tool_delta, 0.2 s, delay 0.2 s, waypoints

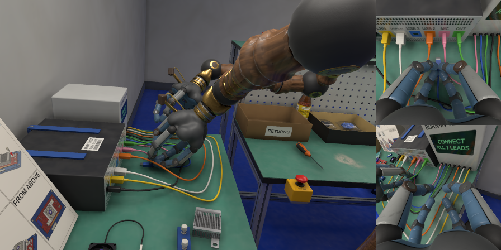R -46 394 927, -55 56 -62, 11 78 61, 36, tips 0 -28 179, 28 0 179, 0 27 179, -27 0 179. L -56 425 732, -64 77 -2, -57 -45 69, 9, tips 0 14 179, 14 0 179, 0 -14 179, -14 0 179. Camera 454, 3 39 92, 100 -8 0

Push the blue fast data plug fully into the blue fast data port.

R500500500499500500500t500500500i500500500m500500500r500500500 L500500500492508500512t500508500i504500500m500496500r493501500
